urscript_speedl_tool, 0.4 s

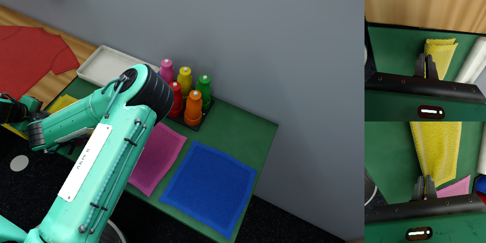R -314 814 418, 22 87 44, 41 -49 77, 6. L -470 812 501, 24 86 44, 40 -50 76, 4. Base. Camera 841, 3 86 51, 100 -4 0

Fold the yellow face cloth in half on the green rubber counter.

speedl(in_tool([0.001, 0.000, 0.001, 0.00, 0.00, 0.00]), a=5) # right
rq_move(189) # right
speedl(in_tool([-0.001, 0.000, 0.000, 0.01, 0.00, 0.00]), a=5) # left
rq_move(189) # left
set_base([0.000, 0.000, 0.000])
